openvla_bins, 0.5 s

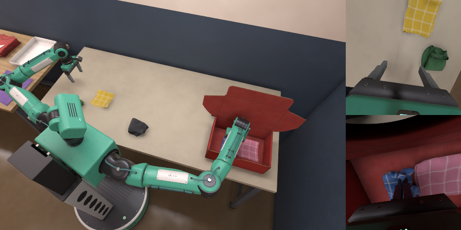R 358 165 1301, -1 54 84, 96 25 -15, 4. L -642 -264 1423, 7 57 82, -29 80 -53, 90. Base. Camera 2019, 1 -54 -84

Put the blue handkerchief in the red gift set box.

126 127 129 128 127 128 48 128 128 128 128 128 128 208 128 128 128
